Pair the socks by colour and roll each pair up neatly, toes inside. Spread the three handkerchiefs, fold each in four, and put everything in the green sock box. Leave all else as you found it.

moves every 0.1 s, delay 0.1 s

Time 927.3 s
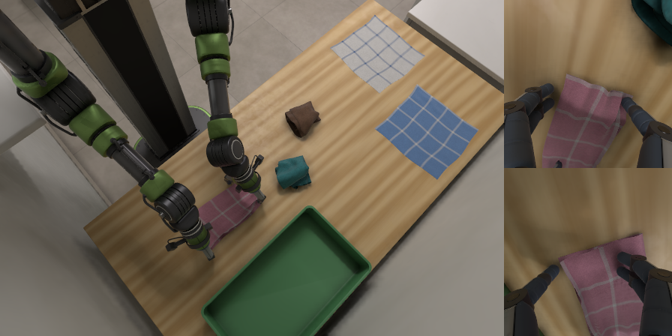C571 R466739277500600498447502585084t500449645i512550647m488550646e397651346 L498739316496600502580504440098t500558646i512443647m488443646e475648404

Rm500500501 L496501504t500497500
L496501504500500500500
L496501504
Ri500499500 L496501504t500499500
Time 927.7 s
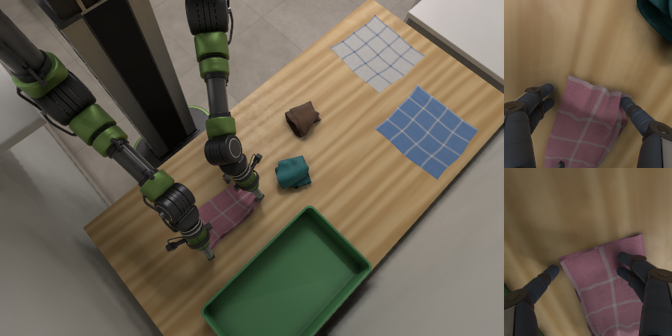C571 R466739277500600498447502585084t500449645i512550647m488550647e397651346 L497739317497600502580504440096t500557646i512443647m488443646e475649405

L496501504
L496501504
L496501504t500499500
L496501504500500500500t500499500
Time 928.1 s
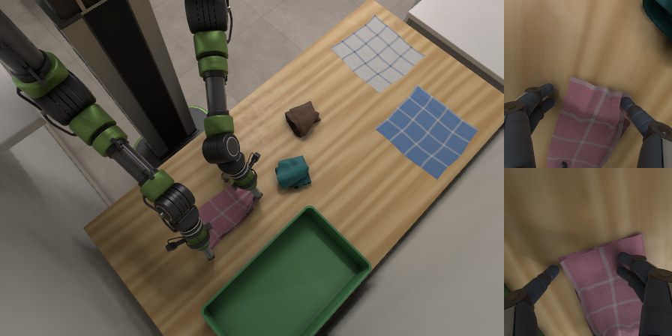C571 R466739277501600498447502585084t500449645i512550647m488550647e397651346 L496739318497600502580503440097t500557645i512443647m488443646e474649407

L496501504t500500501
L496501504t500500501
L496500503
L496501503t500499500
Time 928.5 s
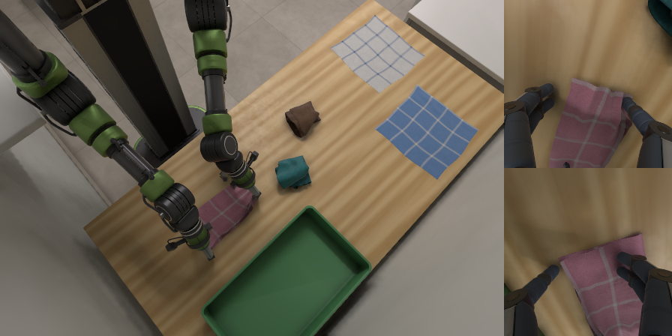C571 R466739277501600498447502585084t500449645i512550647m488550647e397651346 L495739319497600501580503440099t500559646i512443647m488443646e474649408

Rm500501500 L496501503t500498500
L496501503
L497500503
Lt500498500
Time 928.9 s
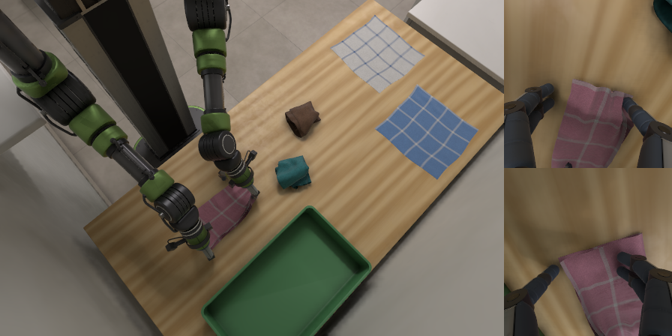C571 R466739277501600498447502585084t500449645i512550647m488550647e397651346 L494739320497600501580503440099t500559645i512443647m488443646e474649409

L499501502t500498500
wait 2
L500499501500500500500t500491500i500508500m500509500
L500496501t500496500i500502500m500503500
L501493500500499499500t500487501i500509501m500509501
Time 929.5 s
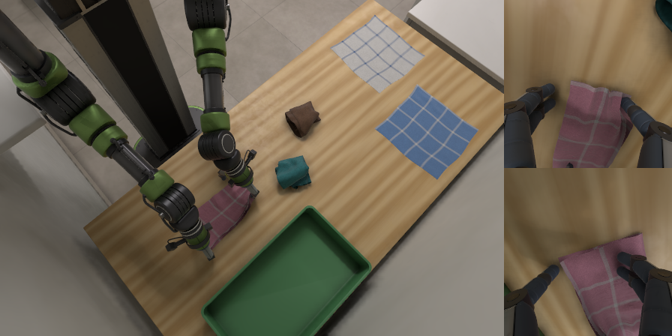C571 R466739277501600498447502585084t500449645i512550647m488550647e397651346 L493739320498600501580503440090t500554645i512447647m488447646e474649409

L501490499t500494500i500505500m500505500
L502488499m500505500
L503486498i500499500m500500499
L504486499500500499500t500489499i500507500m500508500
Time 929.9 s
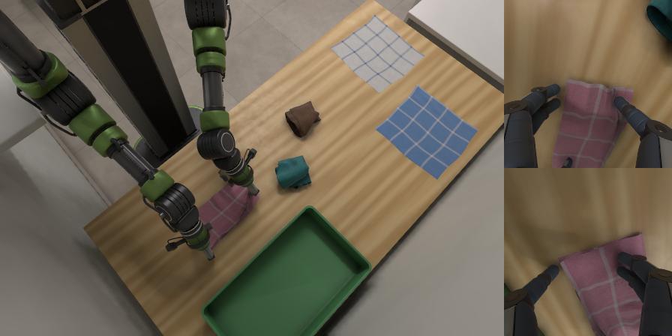C571 R466739277501600498447502585084t500449645i512550647m488550647e397651346 L494736320498600501580502441077t500547645i512452647m488453647e474650410

L505487498499500499500t500501500i500502500m500501500
L505488498t500502500
L505489497499500499500m500498500
L504490498t500502500
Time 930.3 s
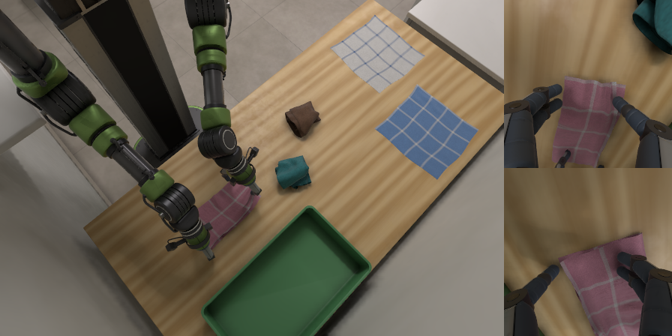C571 R466739277501600498447502585084t500449645i512550647m488550647e397651346 L496731319499600500580501441075t500546645i512454647m488454647e474650411

L503492498
hold
hold
hold
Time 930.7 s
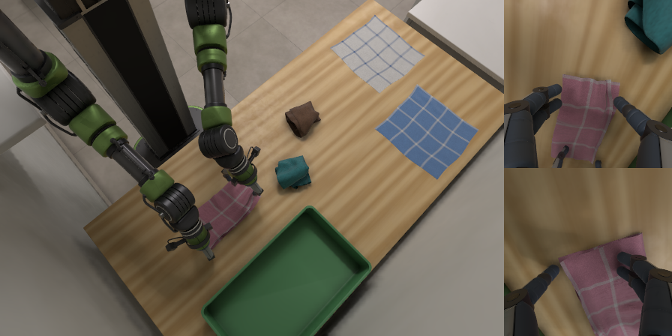C571 R466739277501600498447502585084t500449645i512550647m488550647e397651346 L497729318500600500580500441075t500547645i512454647m488454647e474650411

hold
R499496502500500500500t500509500i500491500m500492500 L502495503t500491500i500508500m500509500
R499490502500501500500t500512500i500488500m500488500 L505489506500499500500t500488500i500511500m500512500
R499483501500502500500t500512500i500488500m500488500 L509482511500498500500t500488500i500512500m500512500
R500478502501503500500t500512500i500488500m500488500 L512478515500497499500t500488500i500512500m500512500
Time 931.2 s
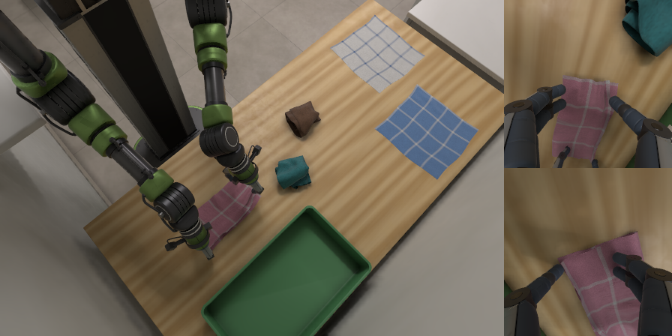C571 R466736277500600499448501585064t500459645i512540647m488540647e396651346 L498726319500600500581500441055t500536645i512463647m488464647e474650413

R500478503501505500500t500512500i500488500m500488500 L516477519500497499500t500488500i500512500m500512500
R501480504501508500500t500512500i500488500m500488500 L518477521500497500500t500497500i500503500m500502500
R503482505500510500500t500512500i500488500m500488500 L521478523500496500500t500489497i500509498m500509498
R504483506500511500500t500503499i500497499m500497499 L521479525500496500500t500498500i500502500m500502500
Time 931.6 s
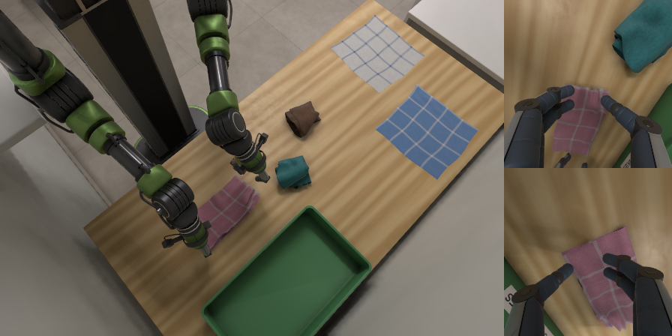C571 R466730278500600500453500588039t500472646i512528647m488528647e395651347 L503719325500600500583500444038t500528645i512472647m488472647e474651418

R505484508500512500500t500511497i500491498m500491498 L523480527500495500500t500490497i500509498m500509498
R506486510500512500500t500502500i500499500m500499500 L523480528500496500500t500501502i500502501m500501501
R507487512500512500500t500510497i500492498m500492498 L523482528500495500500t500495499i500505499m500504499
R509489514500512500500t500499502i500499501m500499501 L524484529500496499500t500504502i500499501m500498501
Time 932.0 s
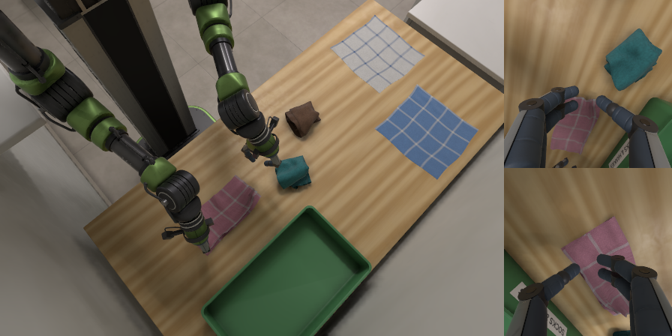C571 R469725281501600500467501595023t500480644i512521646m488521646e395651348 L512712335500600500586500449025t500521645i512479646m488479646e472651426

R509490515500512500500t500504499i500496499m500496499 L524486529500496499500t500503501
R510493515500512500500t500496502i500502501m500501501 L523487529500496500500
R510495515500512500500m500501501 L522489528500496500500
R510497515500513500500i500502501 L522491529500495500500i500499500
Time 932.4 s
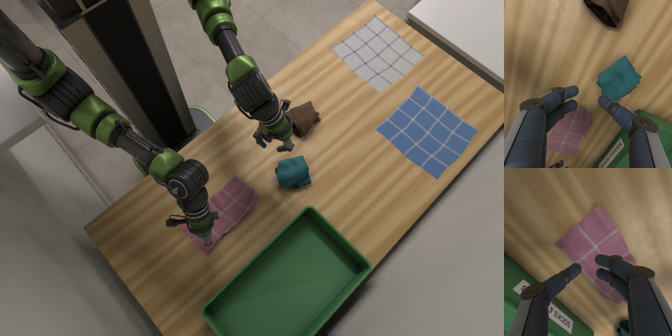C571 R472722285501600499481501598022t500480645i512519646m488520646e396651348 L520707344500600499588500453029t500524646i512478647m488477646e470651432

R511498517500515500500 L523493530500495499500
R512499519500516500500 L524493532501496499500
R514500521500517500500 L525494534501496500500
R516500522500517500500 L526494535500496500500
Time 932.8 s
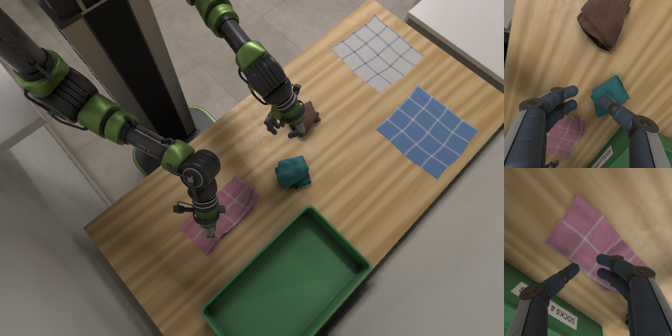C571 R476722290500600499497501600025t500479645i512520646m488520647e398651347 L528705353500600500591500457029t500524646i512477647m488477646e467650434

R517501523501517500500 L526495535500496500500
R518501524501516500500 L525495534500496499500
R518501525501516500500 L523495531500496499500
R519501525500517500500 L520496528500496499500
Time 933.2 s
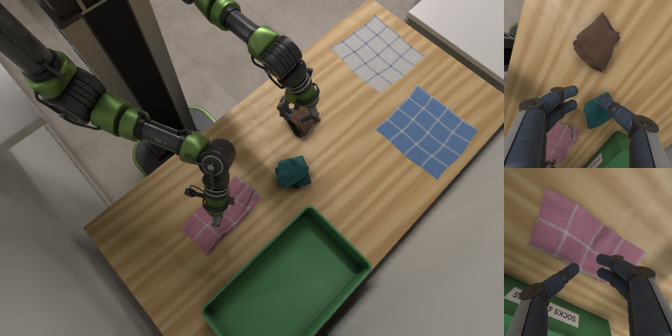C571 R483722299500600500519500598025t500479645i512520646m488520647e406650345 L538704366500600499593500462029t500524646i512477647m488477646e463650436

R518501525500517500500 L515497523500496500500
R519501524500517500500 L511498518501496500500
R518503523500517500500 L507499511501497500500
R517505522500517500500 L504499506
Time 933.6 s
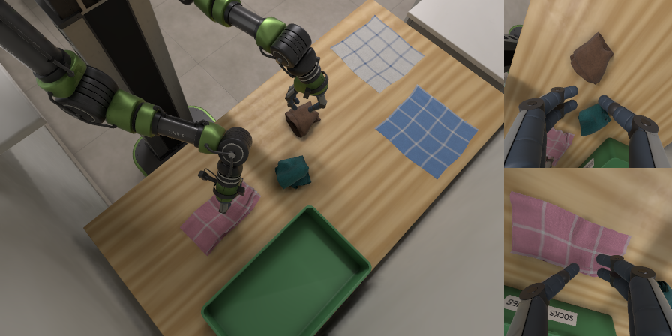C571 R489723306500600499536501593025t500479645i512520646m488520647e412648345 L542703372500600500594500466029t500524646i512477647m488477646e461650436

R517509522501517500500 L501499502500499499500
R517513521501516500500
R516517519500516500500 L499499500500499500500
R515519518500515500500 L499499500
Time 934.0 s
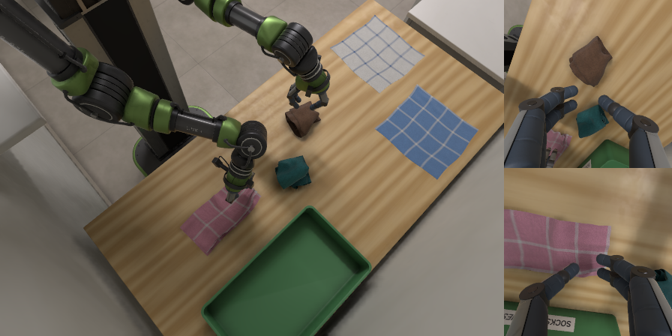C571 R496727314500600499556501583025t500479645i512520646m488520647e425645345 L543703373500600500595500468029t500524646i512477647m488477646e461650436

R512517514500512500500
R509513511500509500500
R505507507500506500500
hold
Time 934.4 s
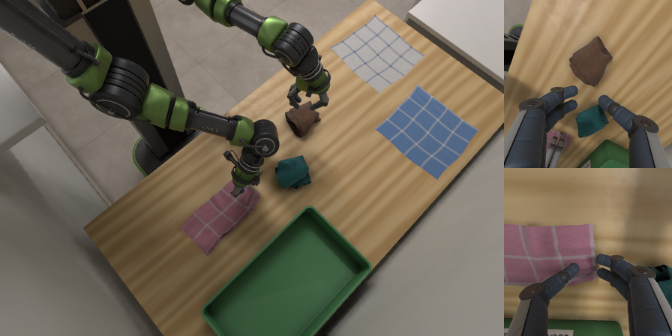C571 R499732318500600499565501576025t500479645i512520646m488520647e432641344 L543703373500600500595500468029t500524646i512477647m488477646e461650435

hold
hold
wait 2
R498500499 L498499500
hold
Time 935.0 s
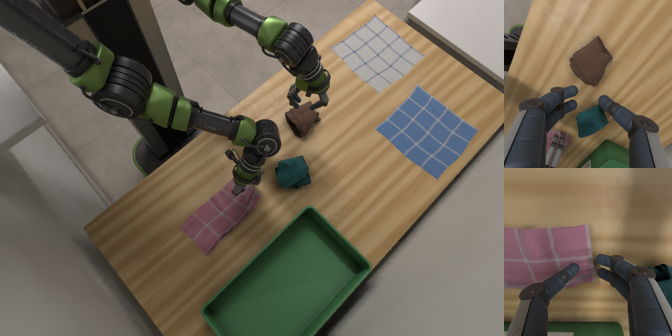C571 R500733319500600499567501575025t500479645i512520646m488520647e434640344 L543703373500600500595500468029t500524646i512477647m488477646e461650435

hold
hold
R498501500
R498503500500499500500
R497507499
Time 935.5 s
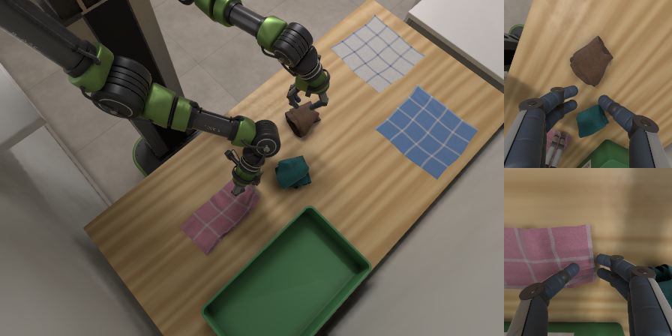C571 R499733319500600499567501575025t500479645i512520646m488520647e434641344 L543703373500600500595500468029t500524646i512477647m488477646e461650435

R497509499
R497511499501499500500
R497511499
R497509499
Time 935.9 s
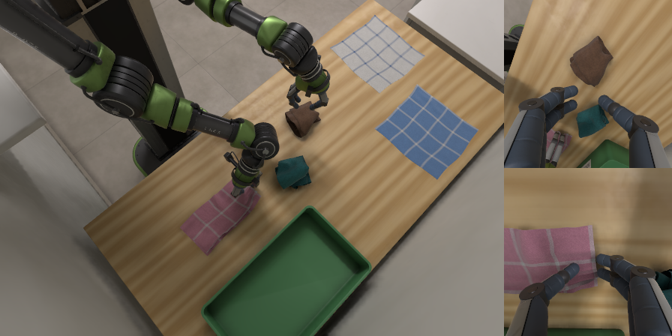C571 R499737318499600500566501576025t500479645i512520646m488520647e436640344 L543703373500600500595500468029t500524646i512477647m488477646e461650435

R497506499500499500500
R498503500
hold
hold
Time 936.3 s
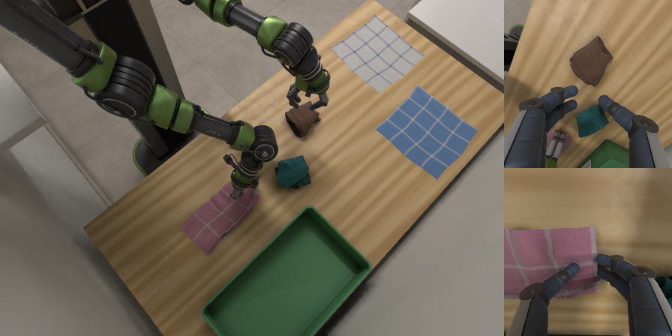C571 R498739318499600500565501576025t500479645i512520646m488520647e436639343 L543703373500600500595500468029t500524646i512477647m488477646e461650435

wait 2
R498501500
R498502500
R498503500
R499503500
